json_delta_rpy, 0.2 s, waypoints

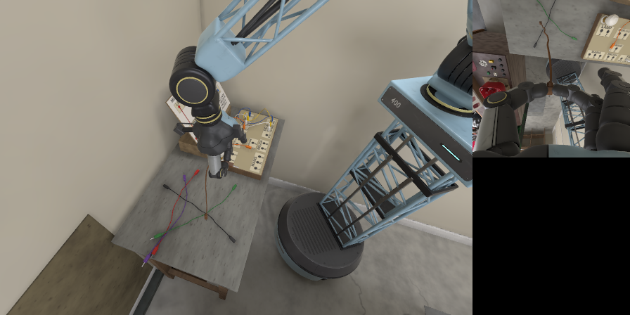R 725 -17 1239, -23 4 -97, -46 -89 7, 6, tips 0 -18 157, 30 95 176, 0 11 160, -30 95 177. Base. Camera 820 333 1732, -20 -58 -79, -96 26 6

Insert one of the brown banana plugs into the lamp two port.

{"arm": {"position": {"x": -52.1, "y": 6.0, "z": -20.3}, "rotation": {"roll": -4.2, "pitch": -5.7, "yaw": 7.5}, "grip": 0.00, "thumb": {"thumb_x": 0.0, "thumb_y": 7.2, "thumb_z": -3.4}, "middle": {"middle_x": 0.0, "middle_y": -13.1, "middle_z": -7.3}}}
